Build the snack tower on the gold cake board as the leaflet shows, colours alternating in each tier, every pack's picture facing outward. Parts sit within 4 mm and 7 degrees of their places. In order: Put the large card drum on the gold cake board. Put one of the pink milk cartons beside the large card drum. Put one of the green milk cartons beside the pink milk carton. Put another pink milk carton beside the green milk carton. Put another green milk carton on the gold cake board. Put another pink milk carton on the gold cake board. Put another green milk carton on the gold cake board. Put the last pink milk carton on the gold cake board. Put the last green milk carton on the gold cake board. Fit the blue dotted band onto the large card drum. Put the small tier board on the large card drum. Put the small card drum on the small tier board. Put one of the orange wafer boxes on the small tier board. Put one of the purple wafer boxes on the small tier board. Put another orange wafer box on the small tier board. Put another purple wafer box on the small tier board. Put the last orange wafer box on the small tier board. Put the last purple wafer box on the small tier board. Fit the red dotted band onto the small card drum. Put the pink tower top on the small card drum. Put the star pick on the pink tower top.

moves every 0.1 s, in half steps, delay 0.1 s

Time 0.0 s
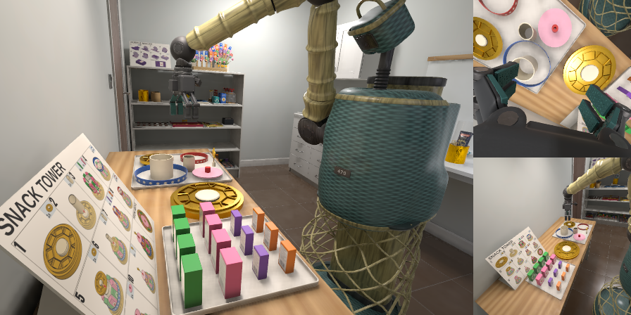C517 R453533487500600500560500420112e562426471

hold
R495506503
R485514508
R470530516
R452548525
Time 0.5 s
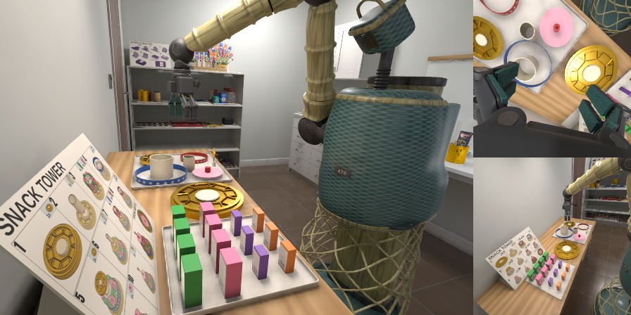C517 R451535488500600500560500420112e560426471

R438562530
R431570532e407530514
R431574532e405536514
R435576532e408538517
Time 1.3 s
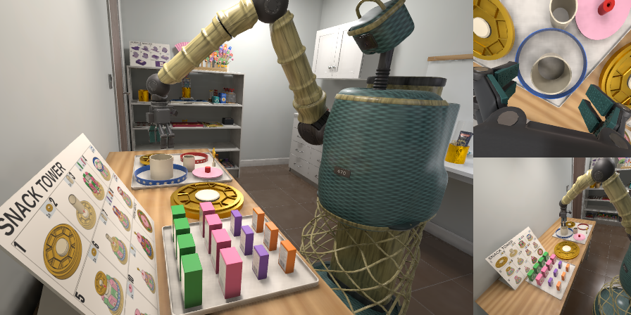C517 R427566499500600500560500420112e525438478

R500520500
R503510499
hold
R500502500
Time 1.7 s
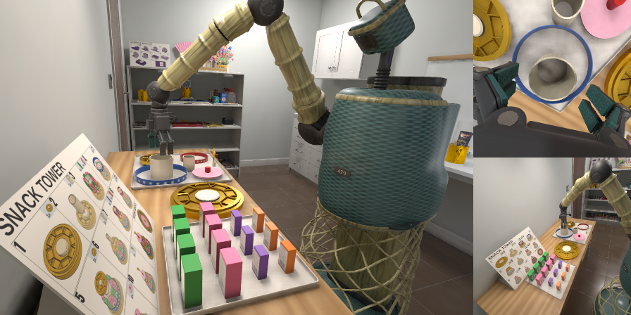C517 R427571499500600500560500420112e521441479

hold
hold
R501500498
R503506499
R503518499
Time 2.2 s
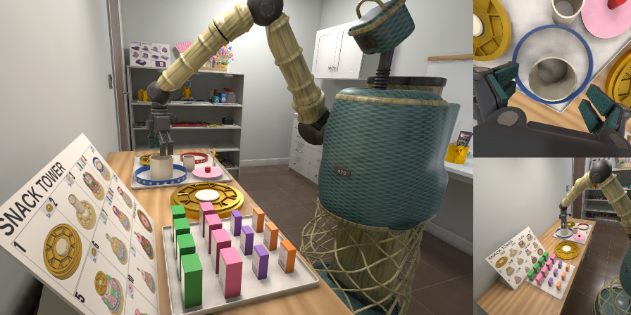C517 R427571499500600500560500420112e521441479

R501532498e483514493
R501540498
R501534498
R502522501
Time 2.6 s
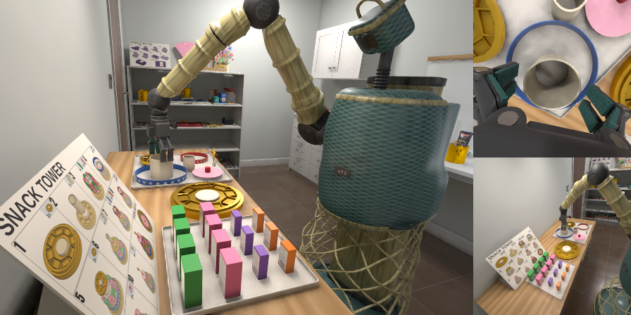C517 R427578499500600500560500420112e518443478

R502510501
R500504500
hold
R502500501500500500478
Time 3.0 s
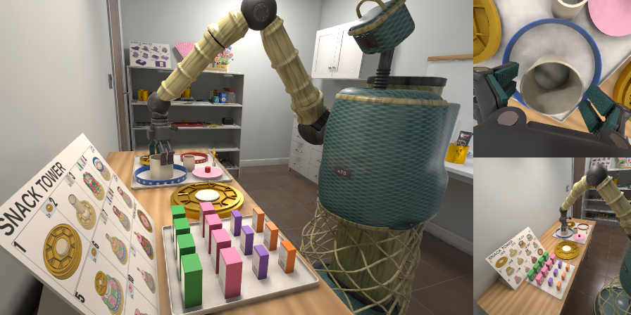C517 R427581499500600500560500420112e516444478

hold
hold
hold
hold
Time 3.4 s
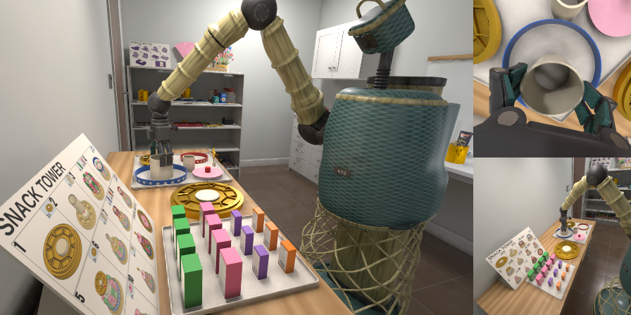C517 R427581499500600500560500420092e516444478

hold
R500488500
R501474498
R504456495
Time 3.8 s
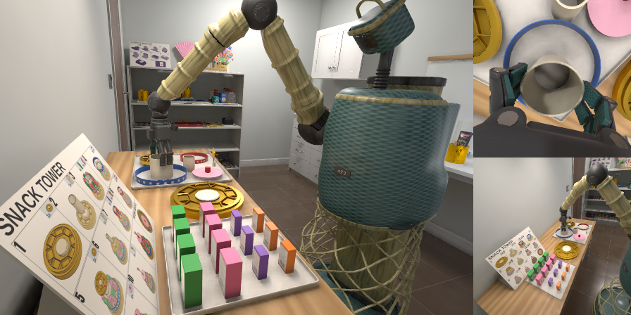C517 R427579499500600500560500420092e516444479

R512446489
R530452472e550478476
R551466451
R564480437
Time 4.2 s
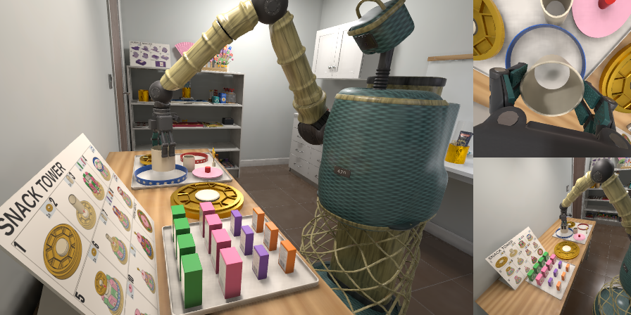C517 R432570495500600500560500420092e524439476

R572488433
R575494432e570488453
R573496429
R574496427
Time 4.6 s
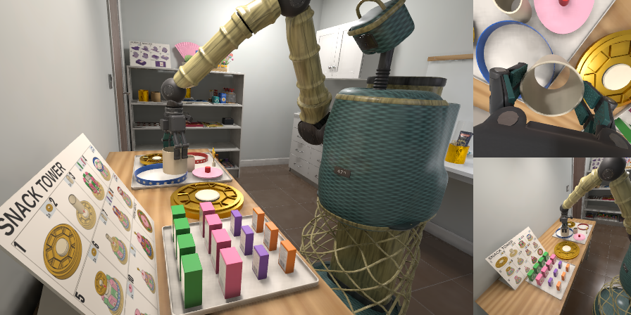C517 R447567480499600500560501420092e539436467

R575494430e567484480
R575494432e561478501
R575494430e555472518
R573494429e550472527
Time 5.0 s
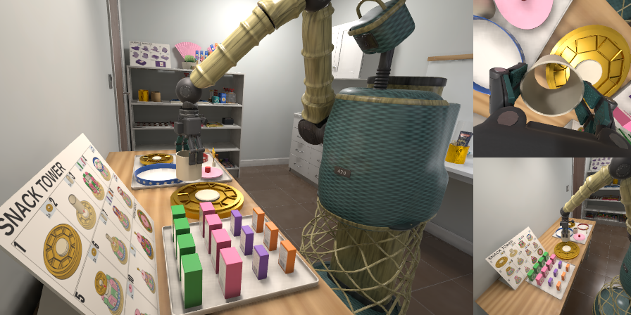C517 R463566465499600500560501420092e554432462

R570494432e538472538
R561502440e525478533
R548510455e515490511
R528518473e503500499
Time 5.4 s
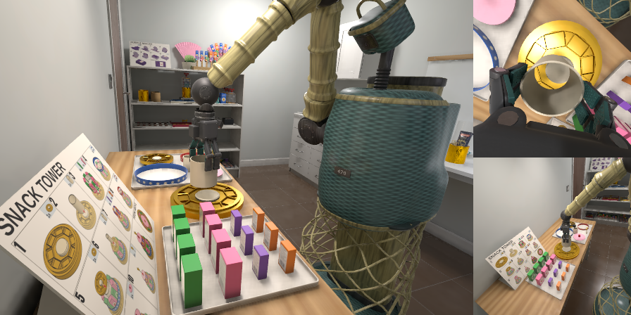C517 R478566451499600500560501420092e564427467

R510520489e490504497
R501514498e487504500
R500508500e491502501
Re496500501
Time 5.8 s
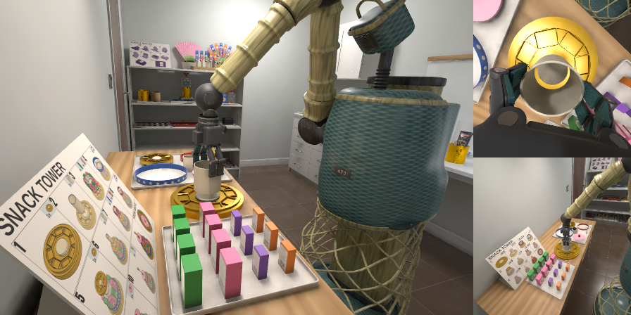C517 R480570449500600500560500420092e564427466

hold
hold
hold
R501506498
R503514499
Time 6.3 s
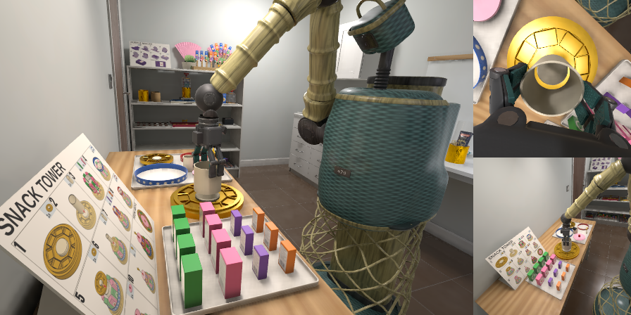C517 R480570449500600500560500420092e563427466

R502524501
R500528500
R500524500
R500516500
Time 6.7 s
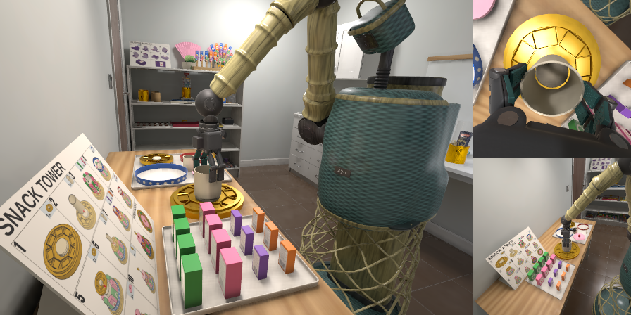C517 R480575449500600500560500420092e560429466

R502506501
R502502501
hold
hold
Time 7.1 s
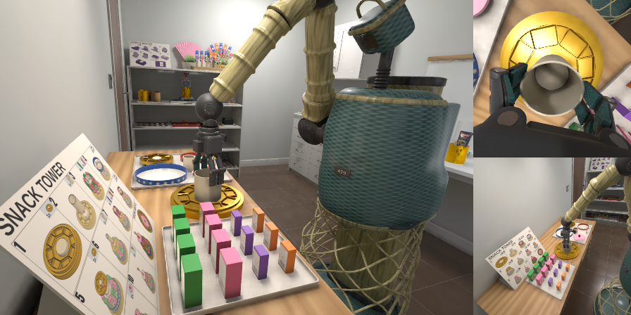C517 R480577449500600500560500420092e558429465

R500500500500500500511
hold
hold
hold
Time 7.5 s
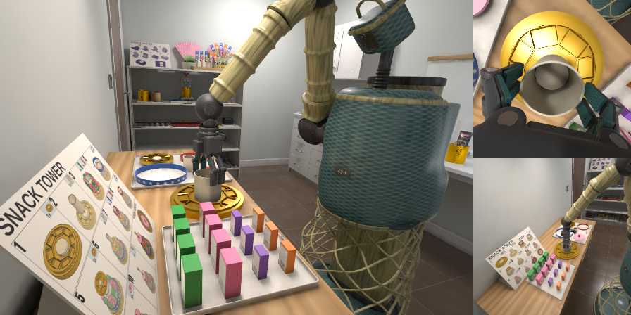C517 R480577449500600500560500420103e558429465

R501498498
R500488500
R501476498
R502458494500496500500
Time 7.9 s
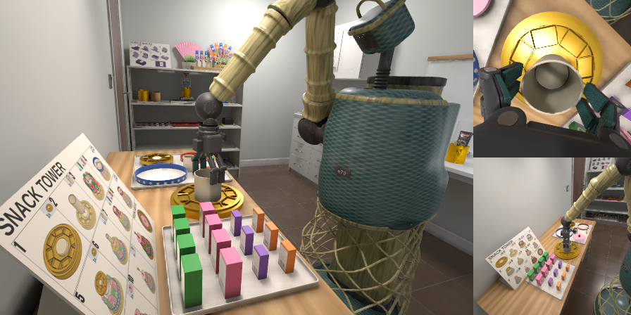C517 R480576449500600500560500420103e559429465

R503450484500488500487
R503458459500468500500
R505474432500448500479e504496508
R507486412500434500500
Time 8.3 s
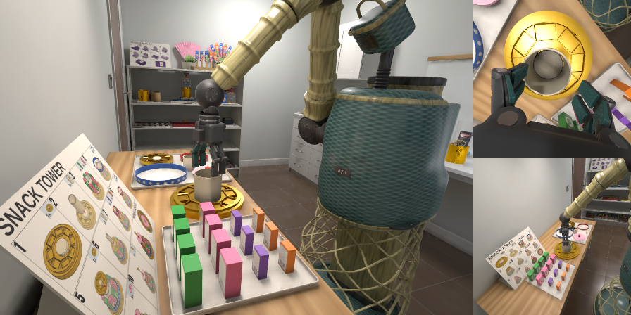C517 R481567443500600500573500431087e564426468

R510492404500426500485
R510494402500424500500
R508496402500424500486
R508496402498426499500e461512498
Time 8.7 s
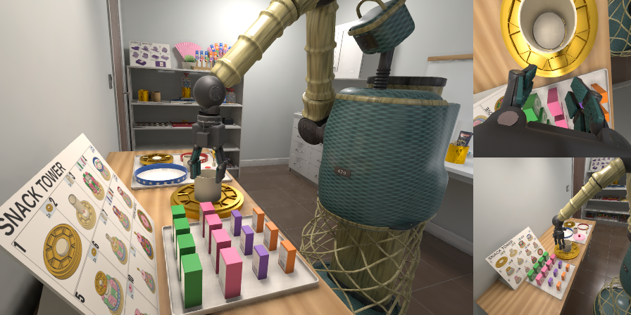C517 R483565422499600501598501480061e560427469

R508496408498430499492
R509506425498442499500
R506516443498456499500
R503522470498476499500
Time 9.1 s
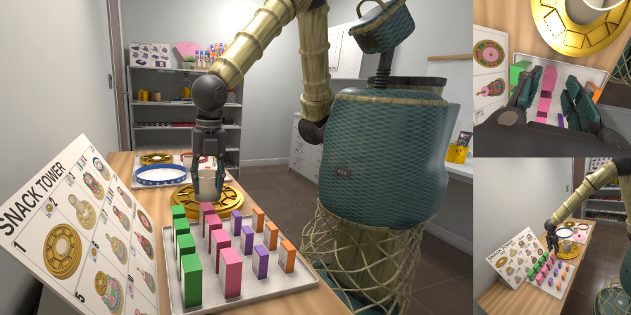C517 R485565404500600500596500528046e552430468

R502520488498492499500
R501514498
R500508500500500500500
hold
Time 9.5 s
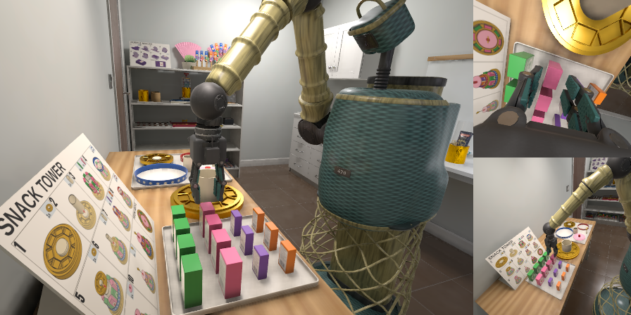C517 R485569401500600500594500535046e548432466

hold
hold
hold
R500508500
R500518500500502500500
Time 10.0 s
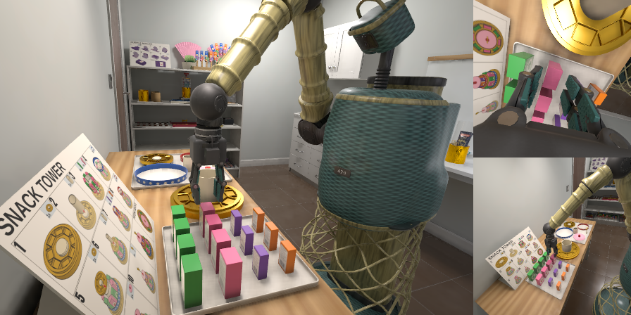C517 R485569401500600500594500535046e548432466

R500534500
R500544500500502500500
R500536500
R501522498
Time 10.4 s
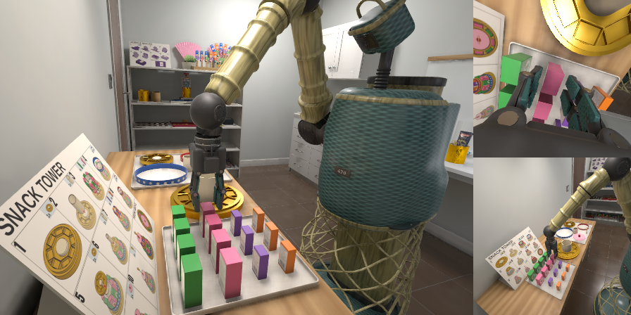C517 R485576401500600500594500534046e545435463

R502512501
R502506501
hold
R500500500500500500483
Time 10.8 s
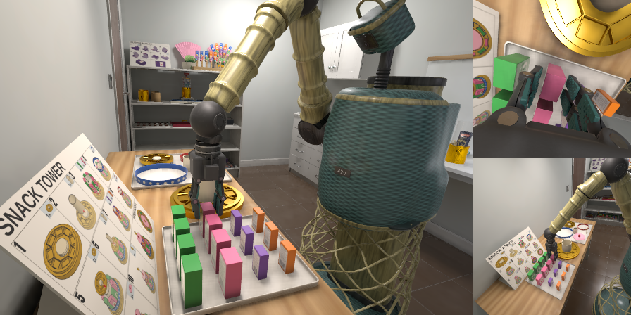C517 R485579401500600500594500533046e544436462

hold
hold
hold
hold
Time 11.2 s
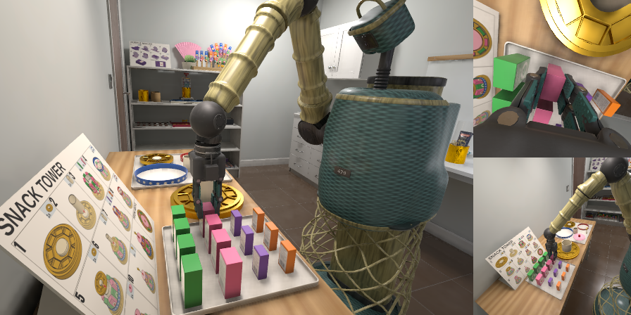C517 R485580401500600500594500533031e544436462

hold
R502486501e514494502
R501468503
R503448509
R507434525
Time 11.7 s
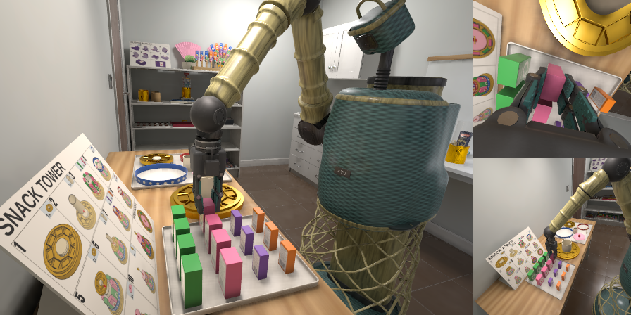C517 R485575401500600500594500533031e546435463

R516436555
R522444583
R526448596e544454579
R527452599
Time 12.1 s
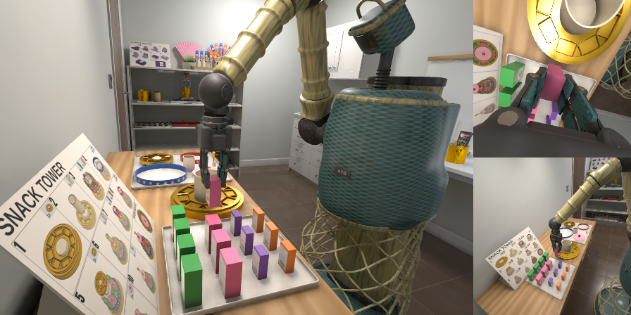C517 R489562415500600500594500533031e553427475

R528454597
R524456594
R517470564
R509484532
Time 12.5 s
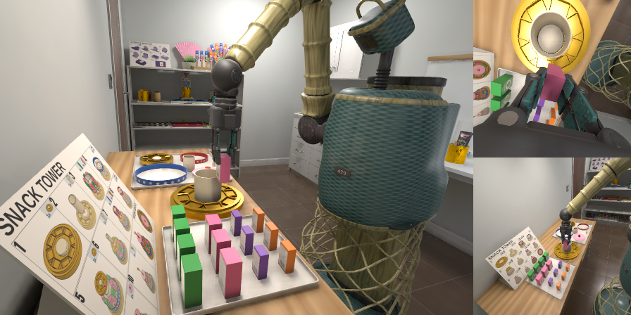C517 R494553435500600499594500533031e562418494

R504492514502502501500
R504494514e503496518
R505490516e490496532
R505490516501500498500e479496546
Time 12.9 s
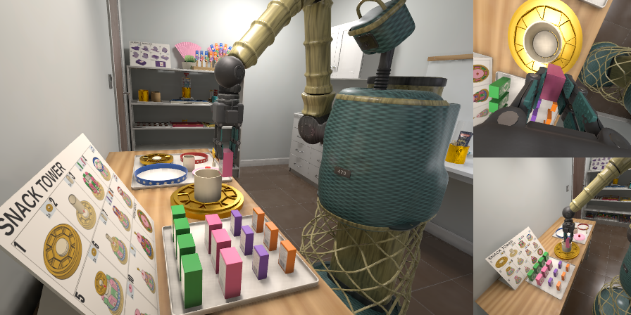C517 R495551439499600500595501533031e565416499

R507494517501500496500e448502578
R509494518e414512611
R503492518500500500500e403522626
R499490516499500502500e426524598
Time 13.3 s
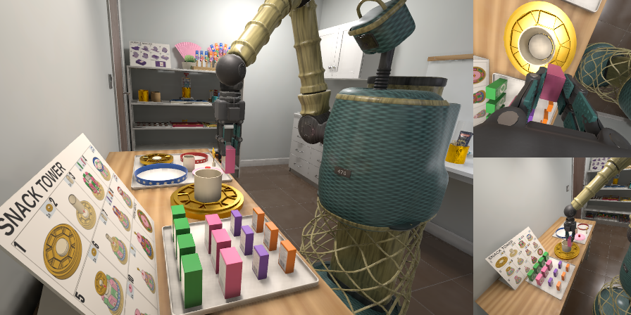C517 R497549443501600500595499533031e554417516

R502490513e460516567
R506490513e476512549
R509492524e460524573
R509496538e435542605
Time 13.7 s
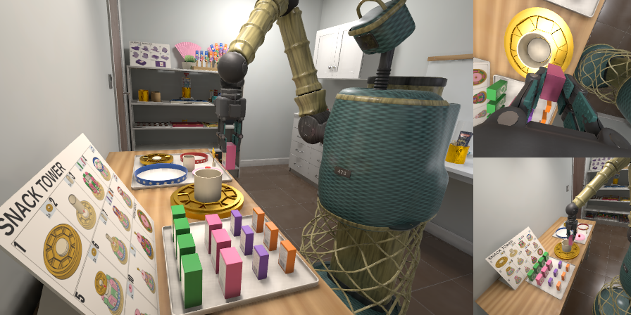C517 R497547446500600501595500533031e543421532

R511498545e426556619
R509518537e441546580
R508552521500500500500e460526521
R506574506e469510478
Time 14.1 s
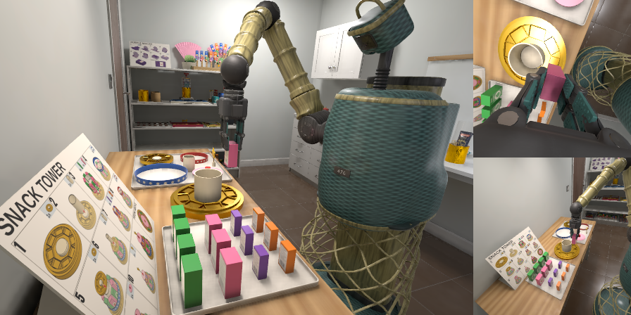C517 R499550455500600500595500533031e530431553

R504580501
R500566500
R500542500
R502520501
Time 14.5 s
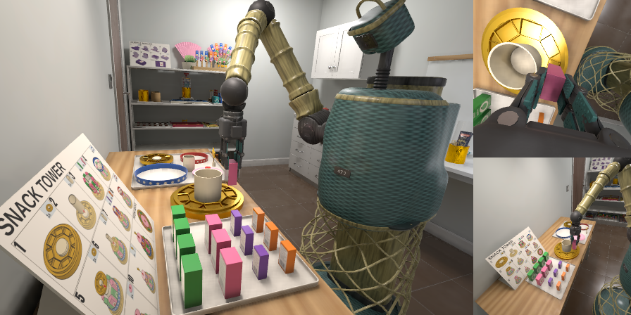C517 R499566455500600500595500533031e523432546

R502510501
R500504500
hold
hold
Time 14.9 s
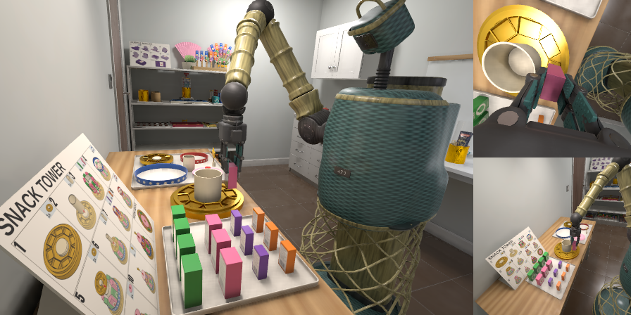C517 R499568455500600500595500533031e522433544

hold
hold
R501508498
R502518501
R502528501
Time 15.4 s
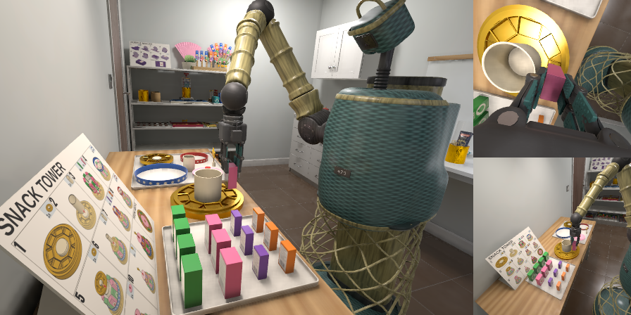C517 R499569455500600500595500533031e522433543

R500532500
R500526500
R500516500
R502508501
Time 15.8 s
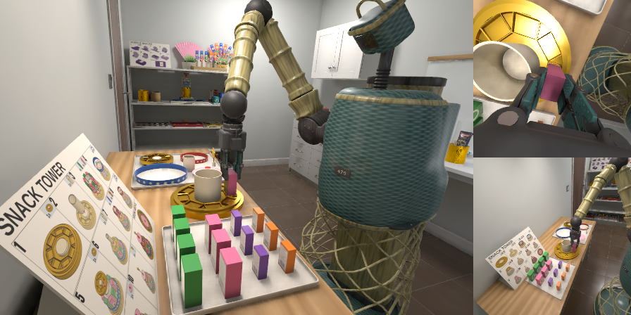C517 R499575455500600500595500532031e519433539

hold
hold
R501502498500500500503
hold
